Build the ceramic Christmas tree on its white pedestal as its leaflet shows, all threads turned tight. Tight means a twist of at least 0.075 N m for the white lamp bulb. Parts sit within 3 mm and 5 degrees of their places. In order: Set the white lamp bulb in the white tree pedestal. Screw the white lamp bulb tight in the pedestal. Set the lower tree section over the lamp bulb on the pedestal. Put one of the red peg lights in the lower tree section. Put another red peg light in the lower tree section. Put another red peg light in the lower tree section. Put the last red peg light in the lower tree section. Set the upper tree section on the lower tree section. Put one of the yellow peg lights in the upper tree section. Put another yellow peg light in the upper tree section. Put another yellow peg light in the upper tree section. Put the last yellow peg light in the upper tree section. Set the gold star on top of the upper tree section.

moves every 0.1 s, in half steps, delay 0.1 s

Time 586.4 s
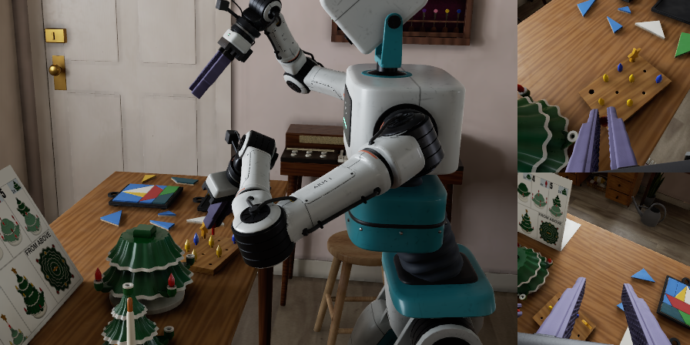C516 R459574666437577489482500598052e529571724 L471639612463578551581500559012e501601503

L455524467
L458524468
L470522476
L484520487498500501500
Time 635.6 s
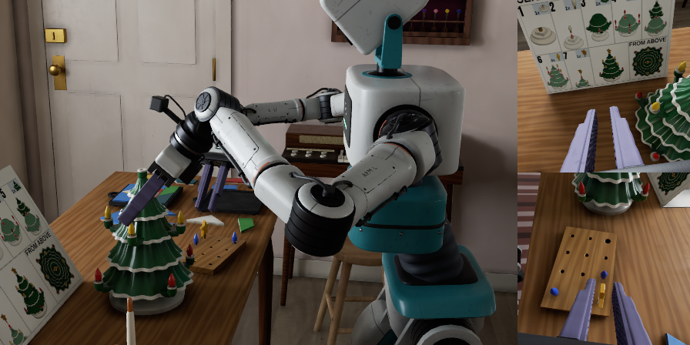C516 R465648662476577441407500538024e551594731 L438609543438577511516499599019e518583477

hold
hold
hold
R496510493
R493522486502502499500
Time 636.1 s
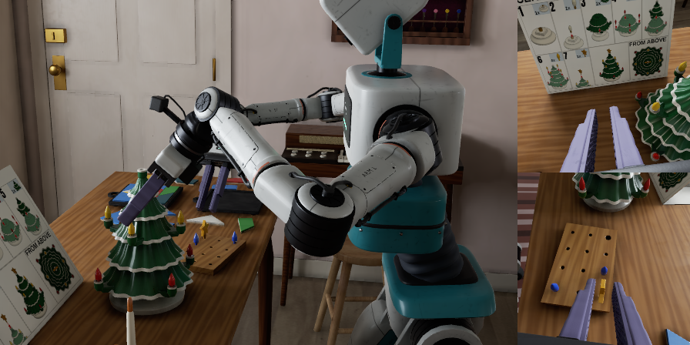C516 R466648663476578441407500538024e551594731 L438609543438577511516499599019e518583477

R493530483
R495532484
R496534493
R498532497
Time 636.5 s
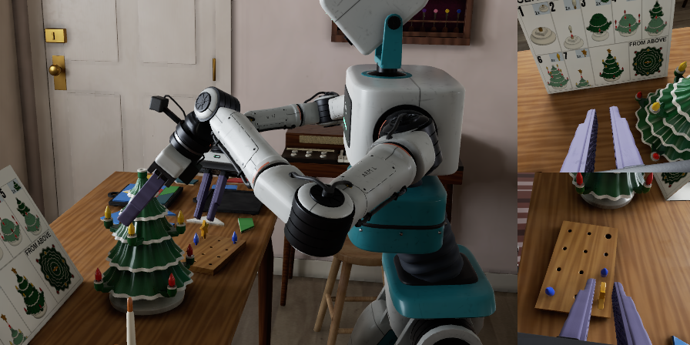C516 R464655660476578442408500539024e549598729 L438609543438577511516499599019e518583477

R500528500
R500524500
R500514500
hold
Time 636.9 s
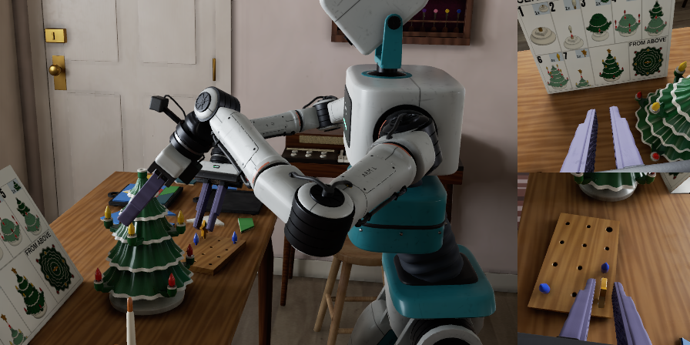C516 R464660660476578442408500539024e549600729 L438609543438577511516499599019e518583477

hold
R500500500500500500475
hold
hold
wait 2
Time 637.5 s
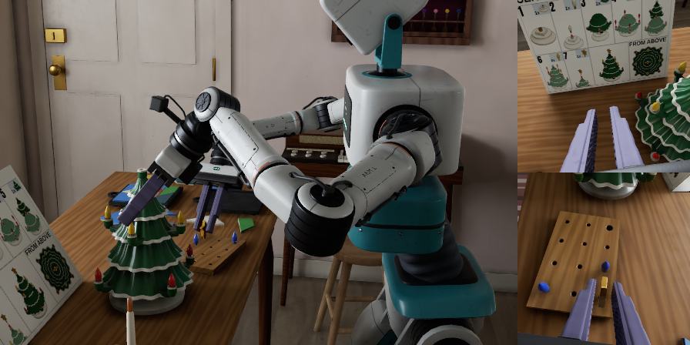C516 R464661660476578442408500539008e549600729 L438609543438577511516499599019e518583477

hold
hold
hold
R500480500
R500460500
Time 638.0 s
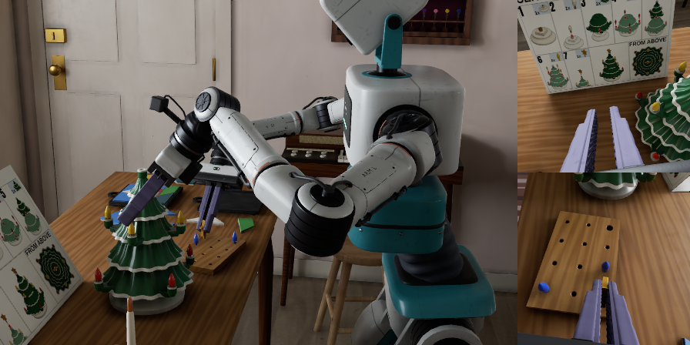C516 R464660659476578442408500539007e549600728 L438609543438577511516499599019e518583477

R500448500
R498444494
R492440477500498500500e480484499
R486436457500494500500
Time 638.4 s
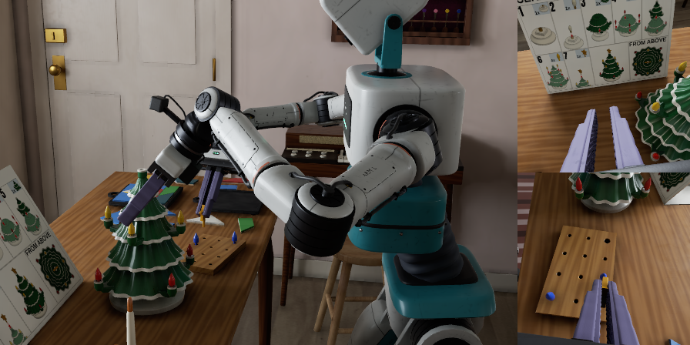C516 R463647657476578442408500538007e547596729 L438609543438577511516499599019e518583477

R481432441500492500500
R479426435500492500500
R478424433500492500500
R478424433498492501500
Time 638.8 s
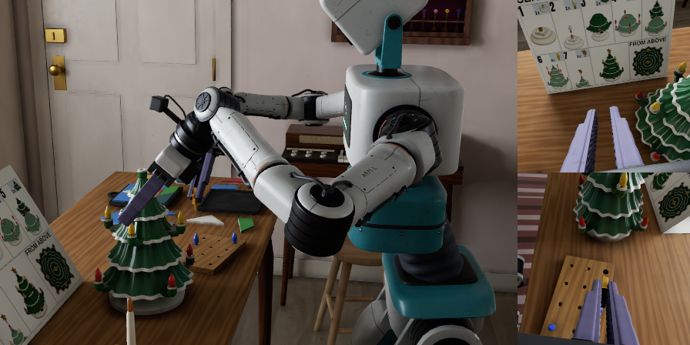C516 R459633646479578441406500533007e537595725 L438609543438577511516499599019e518583477

R477424436498494501500
R477422436500494500500
R478424433500492500500
R478424433500492500500
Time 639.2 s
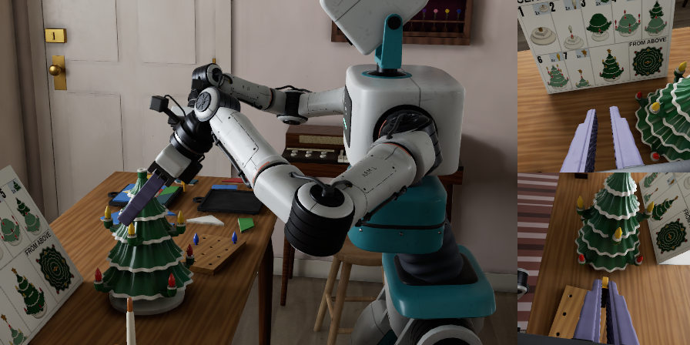C516 R455616631483578440404500528007e523592717 L438609543438577511516499599019e518583477

R479424435498492501500
R479422435498494501500
R478422433500494500500
R478424433500492500500
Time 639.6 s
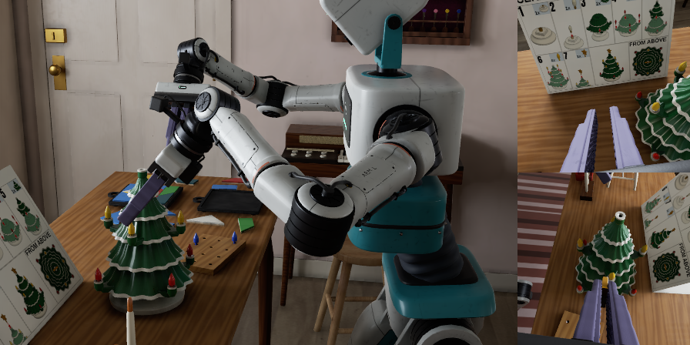C516 R449597615487578439402501522007e506581700 L438609543438577511516499599019e518583477

R478428438498494501500
R480434444499494503500
R486450457
R491468472500498500500
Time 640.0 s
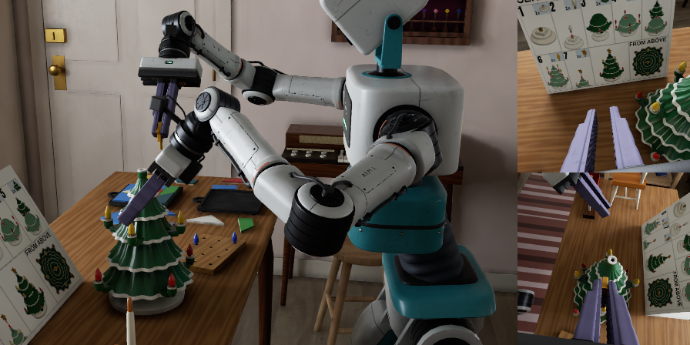C516 R445583603490578439401500517007e499571687 L438609543438577511516499599019e518583477

R495484489
R498494497
hold
hold
R494506487
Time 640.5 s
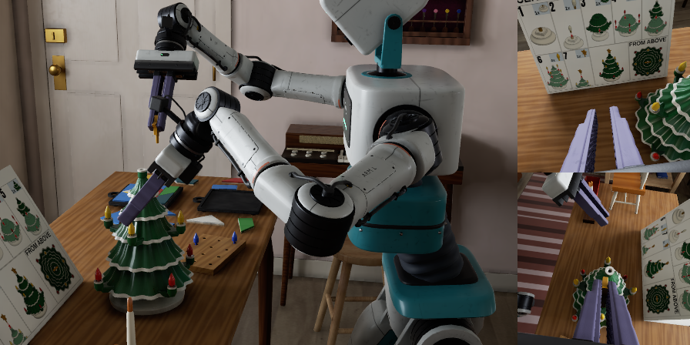C516 R445581601490578438401501517007e498569685 L438609543438577511516499599019e518583477

R490514473
R487520458
R482522450
R480522448
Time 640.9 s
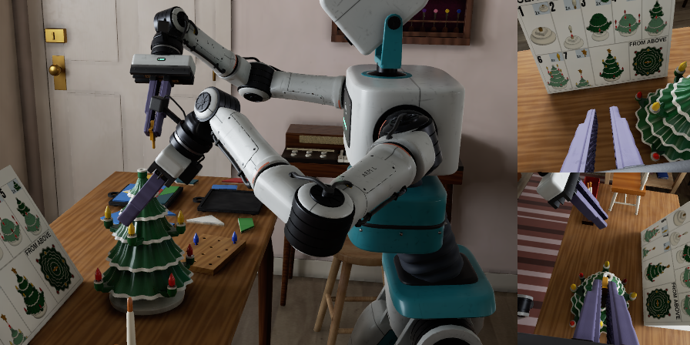C516 R443583596490578438401501516007e497569681 L438609543438577511516499599019e518583477

R483522452499500503500
R487520465
R492520481
R497520492
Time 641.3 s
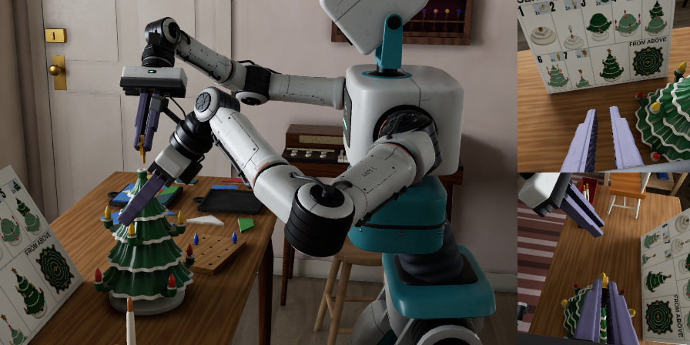C516 R439589585490578438401500516007e495570672 L438609543438577511516499599019e518583477

R501520497
R500518500
R500516500
hold
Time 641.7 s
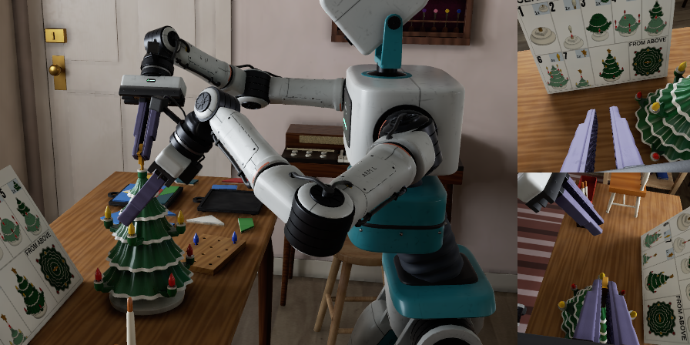C516 R439593584489578438401500516007e495573673 L438609543438577511516499599019e518583477

hold
hold
R498500501500500500511
hold
R500500500
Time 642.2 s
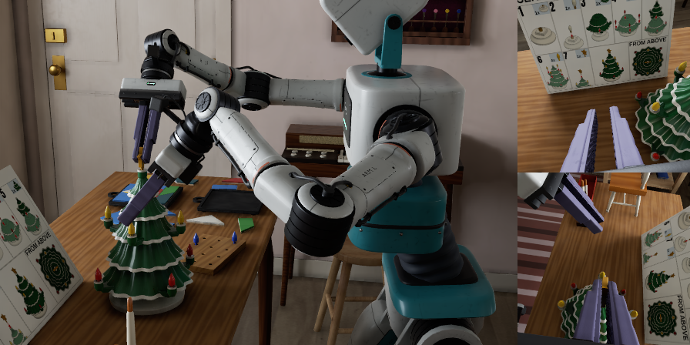C516 R439594585489578438401500516007e495573673 L438609543438577511516499599019e518583477

hold
hold
hold
hold
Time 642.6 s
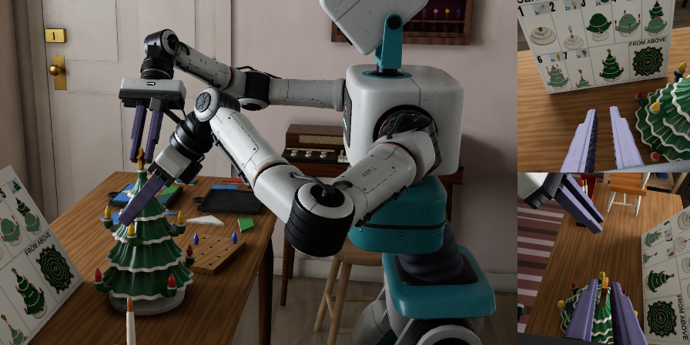C516 R439594585489578438401500516018e495573673 L438609543438577511516499599019e518583477

hold
hold
R500480500
R500462500
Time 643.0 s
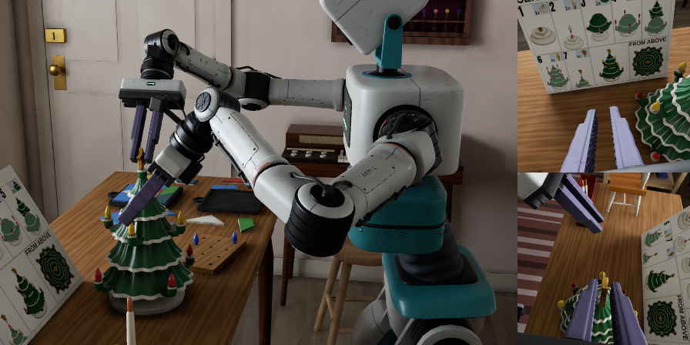C516 R439594585489578438401500516018e495573673 L438609543438577511516499599019e518583477

R503454501
R507456503500502500500
R525466512499508498500
R545476525500514500500
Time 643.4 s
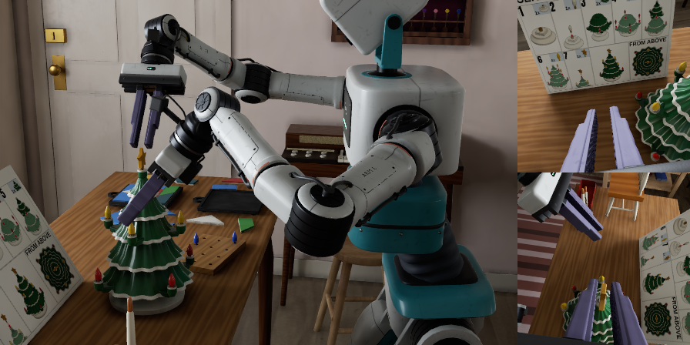C516 R440584585489578438402500518018e495567674 L438609543438577511516499599019e518583477

R564482539500520500500
R580484546500522500500
R588488550499524498500
R589492552501526497500
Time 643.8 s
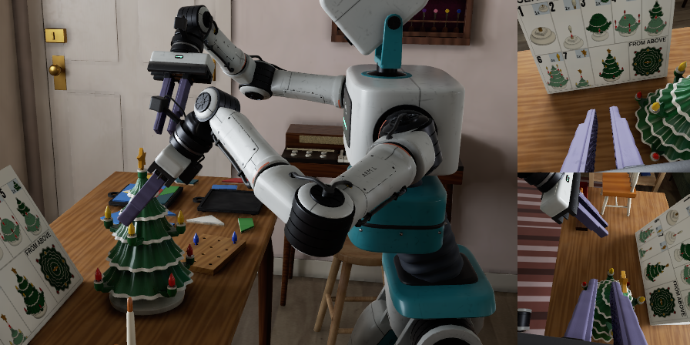C516 R453580593480578440405499531018e499569687 L438609543438577511516499599019e518583477

R587496548501526497500
R582498545501524497500
R561500534501518497500
R540500521501510497500
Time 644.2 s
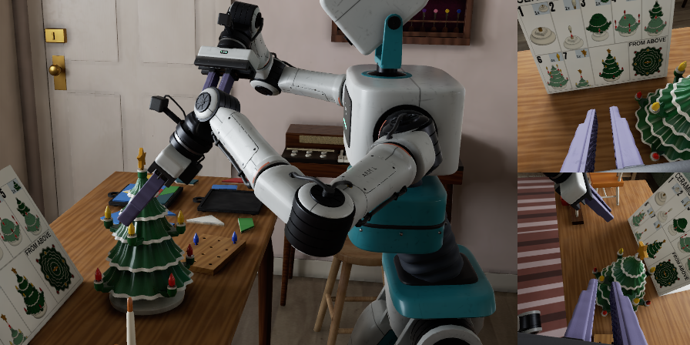C516 R473579604467577446414500551018e508568703 L438609543438577511516499599019e518583477

R521500510501504497500
hold
hold
hold
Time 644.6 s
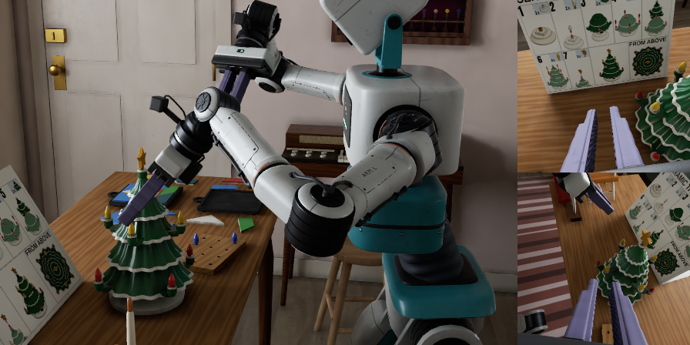C516 R477579606466578447416500554018e509567704 L438609543438577511516499599019e518583477

hold
hold
hold
hold
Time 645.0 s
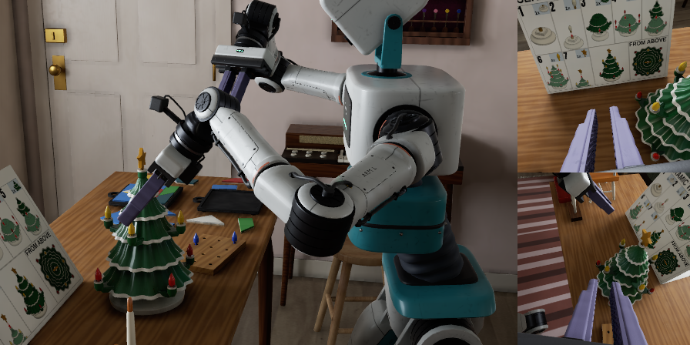C516 R477579606467578447416501554018e508567704 L438609543438577511516499599019e518583477

hold
hold
hold
hold
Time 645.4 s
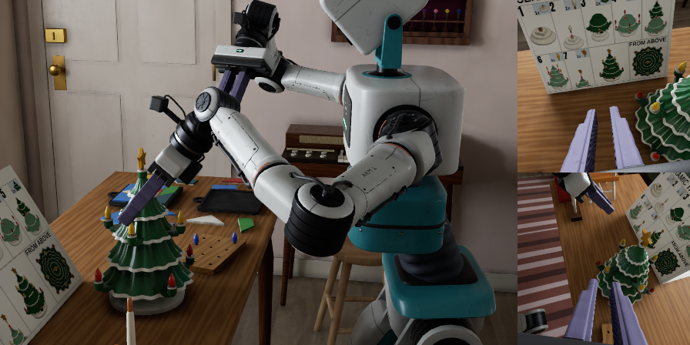C516 R477579606467578447415500553018e508567704 L438609543438577511516499599019e518583477

done
